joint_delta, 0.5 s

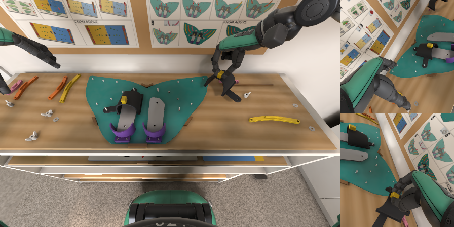R joints 116 67 -96 116 94 -55 3, 515 -165 135, 4 1 -100, 69 72 4, 9, tips 15 32 124, 23 56 126, 7 57 125, -10 42 56, -22 41 51. L joints 26 61 24 121 86 -100 -6, 429 348 191, 0 0 -100, -85 53 0, 96, tips 15 12 123, 21 -106 124, 4 -106 125, -13 -107 122, -28 -104 102. Torso joints 179. Base. Head 0 43. Camera 170 0 391, 58 0 -82, 0 -100 0

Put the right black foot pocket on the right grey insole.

R485372520494579515385491t502518494i498491497m499491496r500499500l500500500 L500500501500500500500500 B500500500 E500499
